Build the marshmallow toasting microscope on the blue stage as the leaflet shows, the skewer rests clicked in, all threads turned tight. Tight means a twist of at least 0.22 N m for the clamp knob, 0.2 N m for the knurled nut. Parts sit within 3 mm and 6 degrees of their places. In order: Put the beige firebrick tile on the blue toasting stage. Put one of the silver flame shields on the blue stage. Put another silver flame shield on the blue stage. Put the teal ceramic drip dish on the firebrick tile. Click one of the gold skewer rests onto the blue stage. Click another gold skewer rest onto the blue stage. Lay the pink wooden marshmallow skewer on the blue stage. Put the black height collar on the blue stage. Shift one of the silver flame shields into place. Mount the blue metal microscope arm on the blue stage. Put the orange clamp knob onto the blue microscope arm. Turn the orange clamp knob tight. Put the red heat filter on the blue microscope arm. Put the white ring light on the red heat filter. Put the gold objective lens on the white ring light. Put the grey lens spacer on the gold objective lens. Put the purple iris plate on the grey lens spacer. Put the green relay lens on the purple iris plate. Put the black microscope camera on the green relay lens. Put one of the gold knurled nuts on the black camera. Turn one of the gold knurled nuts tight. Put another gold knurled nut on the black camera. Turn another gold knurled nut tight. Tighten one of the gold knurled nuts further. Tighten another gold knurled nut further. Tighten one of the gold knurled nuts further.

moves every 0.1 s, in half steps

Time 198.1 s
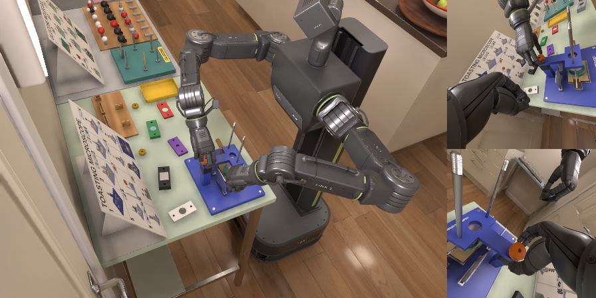C549 R502722430499600502549502413040t513513604i520566605m505566605r492534555l482533549e492684523 L525709393500600500592500461000t512465604i520458605m505458605r492465551l482466546e618679377

R504498501497404497500l500500501
R504498501497444497500e517500461
R503498503497476499500
R501496504
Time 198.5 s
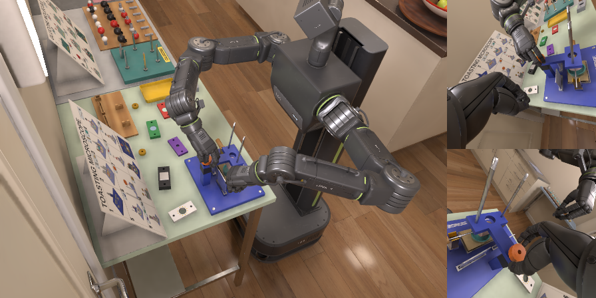C549 R503722429500600500575500434040t513513604i520566605m505566605r492534555l482533550e495687516 L525709393500600500592500461000t512465604i520458605m505458605r492465551l482466546e618679377

hold
hold
hold
Rt499503500i500497500m500497500
R501500502500502500500t499505500i500495500m500495500
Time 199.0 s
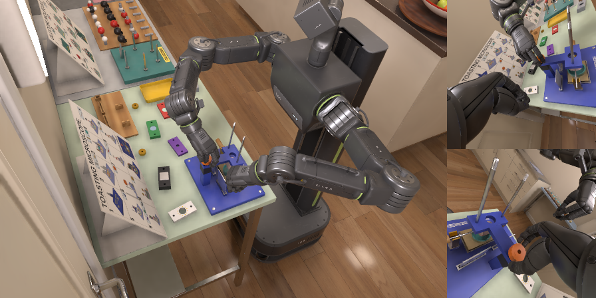C549 R503722429500600500575500434037t513514604i520564605m505564605r492534555l482533550e495686515 L525709393500600500592500461000t512465604i520458605m505458605r492465551l482466546e618679377

Rm500495500e503492501
Rt500504500i500495500m500495500
R503500501500502500500t500504500i500495500m500495500
R503500501500510500500t500499500i500495500m500497500
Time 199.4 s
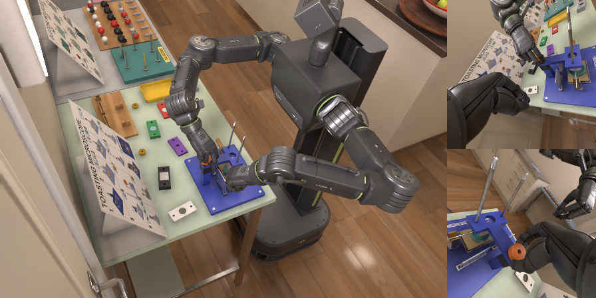C549 R503722429500600500574500433029t512517604i520559605m505559606r492534555l482533550e495685516 L525709393500600500592500461000t512465604i520458605m505458605r492465551l482466546e618679377

R501500502500544500500t501504500i499499500m500498499
R499500503501582502500t501512498i499497499m500496498r500500498l500500498
R501500504501614502500t502519495i499494498m500493497e494428563
R503498503498628501500i499492498m499492497r500500497l501500498
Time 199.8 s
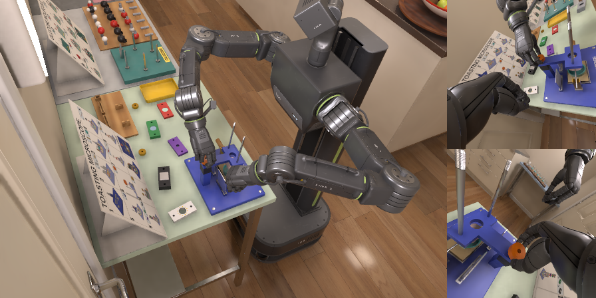C549 R502723429499600502539502408027t512519604i520559605m506559605r492534553l482533548e494680522 L525709393500600500592500461000t512465604i520458605m505458605r492465551l482466546e618679377

R505498503496632499500t502518495i499490497m499490497l501501498e538370528
R505496503496634499500i499490498r500500498
R503498503496634499500t503518496i499491498m500491498r500500498l500500498e577374472
R501496504496634501500r500500498l500500498e573410452
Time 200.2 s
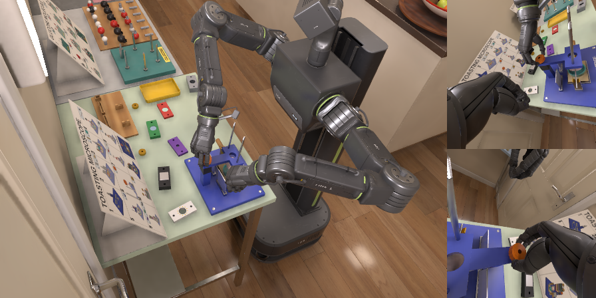C549 R502723429500600502468502405027t510519604i520558605m505558605r492534551l482534546e501660524 L525709393500600500592500461000t512465604i520458605m505458605r492465551l482466546e618679377

R501496504496636501500
R501498502497636503500t506518496m500490497r500500498l500500498e564468423
R503498501499636503500e543510415
R503496501499630504500e518548417
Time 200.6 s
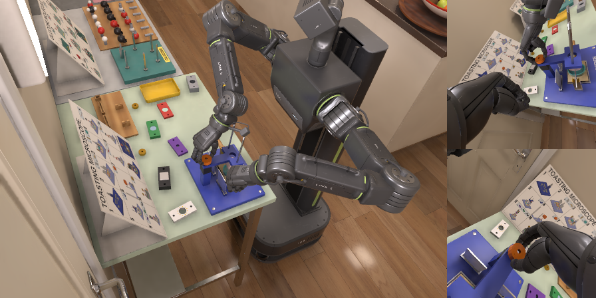C549 R502723429501600500413501452027t512519604i521558605m506558605r492533549l482534544e511652514 L525709393500600500592500461000t512465604i520458605m505458605r492465551l482466546e618679377

R504498501499596503500m499491497r500501499l500501499
R504498501501556502500
R503498501501524502500
hold
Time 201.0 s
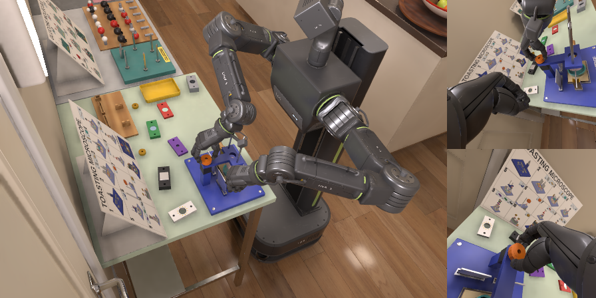C549 R502723429500600500402500482027t512518604i520558605m505558605r492534548l482535543e512658506 L525709393500600500592500461000t512465604i520458605m505458605r492465551l482466546e618679377

Rt504519495r499501499
hold
Rt503514497i499494499m500494498e497508497
Rt501505499i500498499m500498499r501500500
R503498501500492500500t500499500i500501500m500501500r501499501e482520503
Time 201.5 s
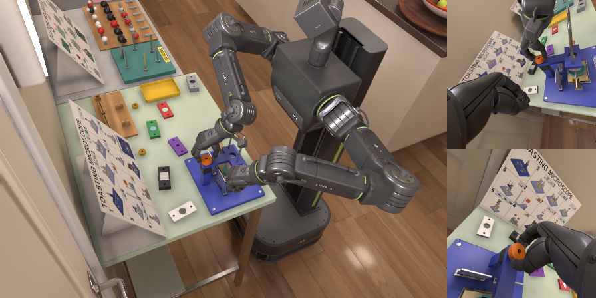C549 R502723429500600500401500483028t511518604i520559605m505558606r492535547l482535543e511659506 L525709393500600500592500461000t512465604i520458605m505458605r492465551l482466546e618679377

R503498501500456500500t500499500i500501500m500501500e463522530
R503498501502416499500t500498500i500502500m500502500
R501498504500386500500t500498500i500502500m500502500
R501498504500372500500t501495500i500505500m500506500r500500501l500500501e437534587
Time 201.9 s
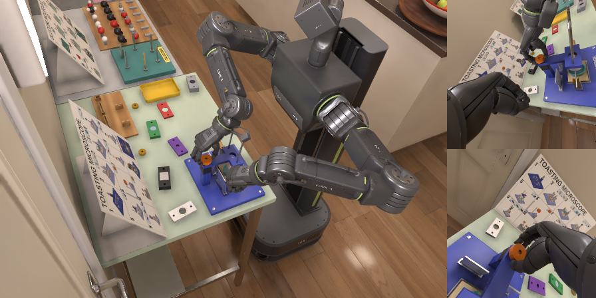C549 R503723429500600501413500451032t511516604i520561605m505561606r492534548l482535543e505662513 L525709393500600500592500461000t512465604i520458605m505458605r492465551l482466546e618679377

R501498504500366500500t501496500r500500503l501498502
R501498504498364501500t501498500r500499503l500499504
R499498503497364499500r499500505l500499503
R499498503497364499500
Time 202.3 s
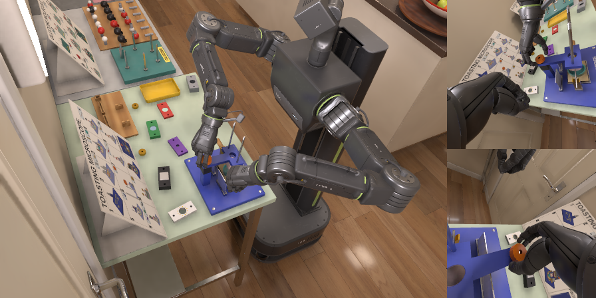C549 R503723429500600502469502405040t512513604i520565605m505566606r492533552l482533547e496670525 L525709393500600500592500461000t512465604i520458605m505458605r492465551l482466546e618679377

R497498503497364499500l500500501
R499498503497362499500r500500502l500500501e487590473
R499498503497362497500m501499499l500500501e504574444
R503498501496368495500l500500501e520544429
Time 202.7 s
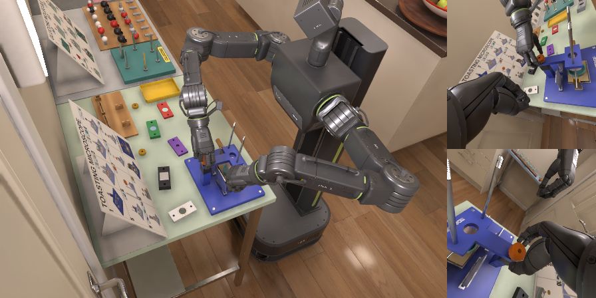C549 R502723429498600502541503409040t512513605i520565605m505566605r492534555l482533548e492684523 L525709393500600500592500461000t512465604i520458605m505458605r492465551l482466546e618679377

R504496501496404495500l500500501
R504496501497444497500l501500501
R503498503497476499500
Rl500500501
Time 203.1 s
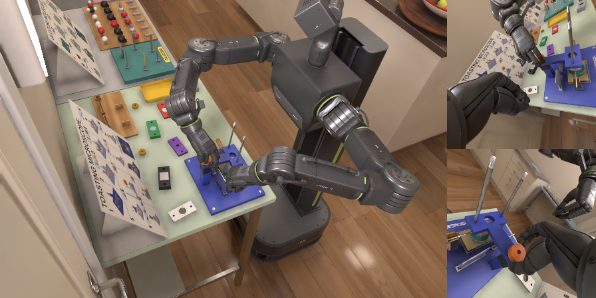C549 R503723429500600500574500433040t512513605i520565605m506565605r492534555l482533549e495687515 L525709393500600500592500461000t512465604i520458605m505458605r492465551l482466546e618679377

Rl500500501
hold
Rt500503500i499497500m500498500
Rt500505500i499495500m500496500e503492501
R501498502500502500500t500505500i500495500
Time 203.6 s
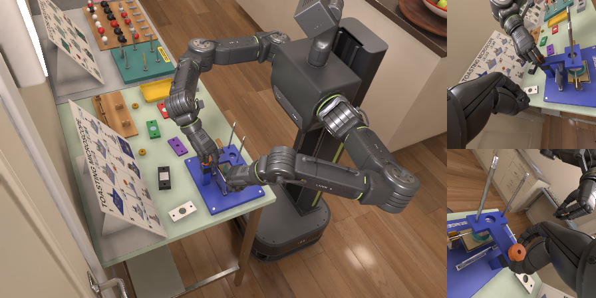C549 R503723429500600500575500434035t512515605i520562605m506563605r492534555l482533550e495687515 L525709393500600500592500461000t512465604i520458605m505458605r492465551l482466546e618679377

Rt500505500i500495500m500496500e504482499
Rt500499500i500495500m500496500
R501498504500502500500t500499500i500499500m500496501
R501498504500510500500m500496501
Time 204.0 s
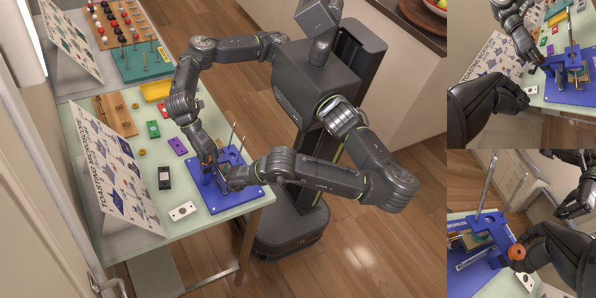C549 R503722429500600500575500433031t512516605i520559606m506559605r492534555l482533550e495685515 L525709393500600500592500461000t512465604i520458605m505458605r492465551l482466546e618679377

R499500504501544502500t500504499i500497499m500499499
R499500504501582502500t501511498i499494499m500497498r500500498l500500499
R501500504499614503500t501515497i499492498m499494497l501500498
R501498504498628501500t502515497i499491498m499493498r500500497e512400553
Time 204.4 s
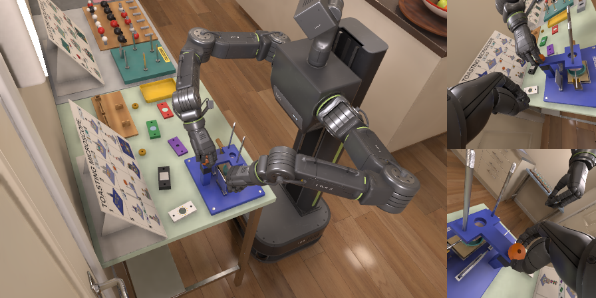C549 R502723429499600502547502412028t512518604i520559605m506559605r492534554l482533549e494680522 L525709393500600500592500461000t512465604i520458605m505458605r492465551l482466546e618679377

R503498503496634499500t502516496i499490497m499492497l501500498
R503498503496634499500t503517496r500500498l500500498
R503498503496634499500r500500498l500500498e577374472
R501498504496634501500t504517496i498491498r500500498l500500498e573410452
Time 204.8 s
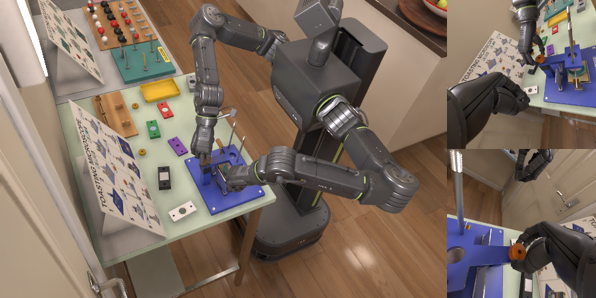C549 R503723429500600502477502403027t510519604i520558605m505558605r492534551l482533546e501660524 L525709393500600500592500461000t512465604i520458605m505458605r492465551l482466546e618679377

R501496504496636501500
R501496504497638503500t505516496r500500498l500501498e564468423
R503496501497638503500e541510416
R503496501499630504500e518546417
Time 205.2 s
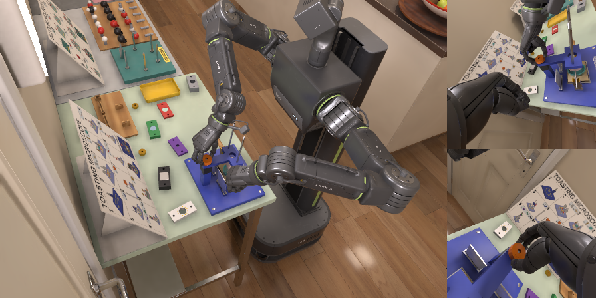C549 R502723429501600501417501444027t512519604i520558605m505558605r492533549l482534544e511653514 L525709393500600500592500461000t512465604i520458605m505458605r492465551l482466546e618679377

R503496501499596504500i499489497r500501499l500501499
Re502536460
hold
hold
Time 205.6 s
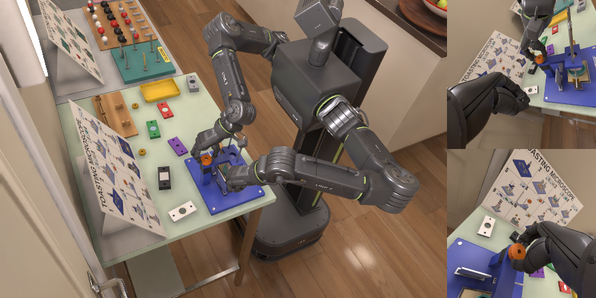C549 R502723429500600500402500482027t511519604i520558605m505558605r492534548l482535543e511659506 L525709393500600500592500461000t512465604i520458605m505458605r492465551l482466546e618679377

Rt504517496m500493498r500501499l500500499
hold
Rt503513497i499492498m500495498
R503498501t501504499i500497499m500498499l500500501
R503498501500492500500t500499500i500501500m500501500r500499501l500500501e487516504
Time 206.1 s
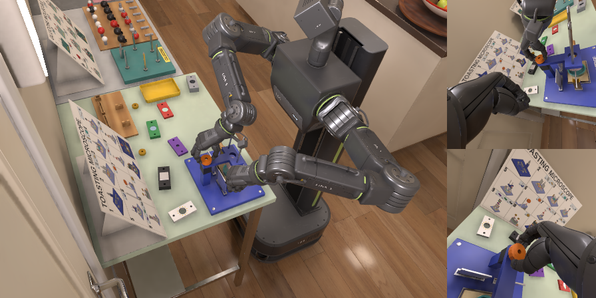C549 R502723429500600500402500482028t511518604i520559605m505559605r492535547l481535543e511659506 L525709393500600500592500461000t512465604i520458605m505458605r492465551l482466546e618679377

R503498501500458500500t500499500i500501500m500501500e464520532
R503498503499418498500t500498500i500502500m500502500
R501498504499388498500t500498500i500502500m500502500e437526580
R500498506500372500500t501496500i500505500m500504500r500500501l500500501
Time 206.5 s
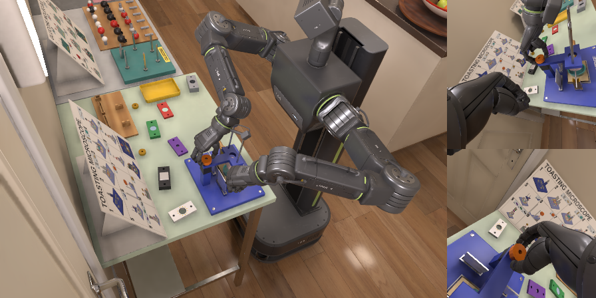C549 R503723429500600501418501443033t511516604i520561605m504562605r492534548l481535544e505662513 L525709393500600500592500461000t512465604i520458605m505458605r492465551l482466546e618679377

R499498504498366501500m500504500r500500503l501499503
R501498504498364501500m501503500l500499503e445560572
R499498503497364499500l501499504
R499498503497364499500t501500500r500500502
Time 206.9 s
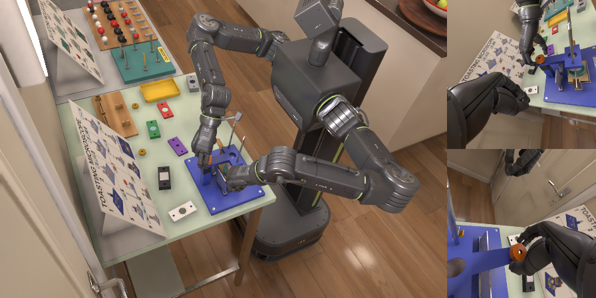C549 R503723429499600502477502403039t512513604i520565605m505565605r492534551l482534548e496670525 L525709393500600500592500461000t512465604i520458605m505458605r492465551l482466546e618679377

R497498503497364499500l501499502
R499498503497364497500r500500502l500500501e486592475
R499498503497362497500l500500501
R503498501496368495500r500500502l500500501e520546429
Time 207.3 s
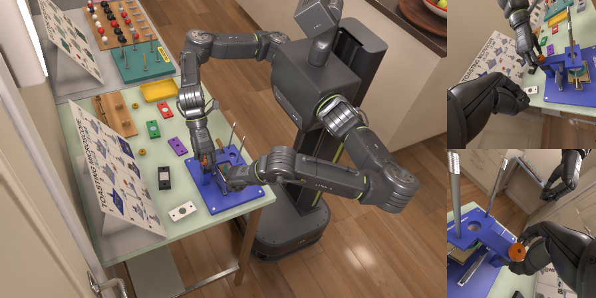C549 R502723429499600502549502413039t513513604i520565605m505565605r492534553l482533549e492684523 L525709393500600500592500461000t512465604i520458605m505458605r492465551l482466546e618679377

R504498501495402497500
hold
R503498503497476499500r500500501
hold
